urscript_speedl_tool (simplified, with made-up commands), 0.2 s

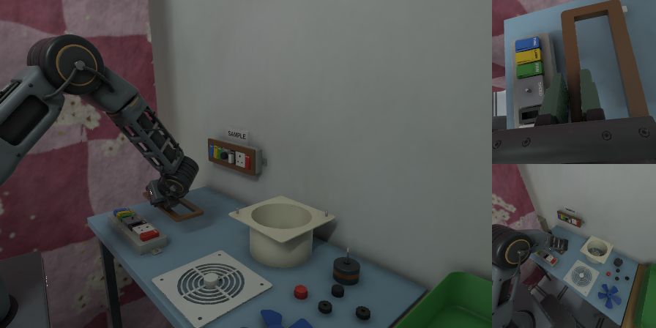R -251 352 888, -48 59 65, 80 0 60, 17. Base. Camera 1242, 0 27 96, 100 1 0

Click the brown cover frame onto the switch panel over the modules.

speedl(in_tool([0.009, -0.229, 0.010, 0.09, 0.01, -0.01]), a=5)
rq_move(255)
set_base([0.000, 0.000, 0.00])
